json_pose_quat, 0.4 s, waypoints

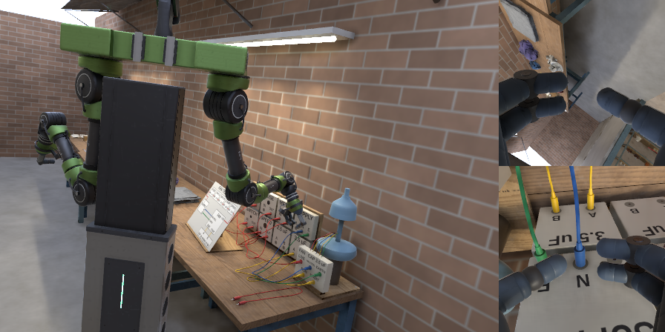R 514 -584 216, 25 -20 -95, 79 61 8, 24, tips 0 -21 129, 12 20 131, -12 20 131. L 362 504 418, 75 -1 -66, -47 69 -55, 24, tips 0 21 130, 12 -20 131, -12 -20 130. Base. Camera -1217 -347 808, 98 1 -19, 4 -99 13
{"right": {"position": [0.514, -0.584, 0.216], "rotation": [0.157, 0.440, 0.884, -0.033], "gripper": 0.024, "thumb": [0.000, -0.021, 0.129], "index": [0.012, 0.020, 0.131], "middle": [-0.012, 0.020, 0.131]}, "left": {"position": [0.362, 0.504, 0.418], "rotation": [0.378, -0.358, 0.837, -0.168], "gripper": 0.024, "thumb": [0.000, 0.021, 0.130], "index": [0.012, -0.020, 0.131], "middle": [-0.012, -0.020, 0.130]}, "base": [0.000, 0.000, 0.000]}

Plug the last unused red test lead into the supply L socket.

{"right": {"position": [0.434, -0.561, 0.208], "rotation": [0.301, 0.653, 0.693, 0.041], "thumb": [0.000, -0.022, 0.130]}, "left": {"position": [0.361, 0.505, 0.418], "gripper": 0.025, "thumb": [0.000, 0.021, 0.129]}}
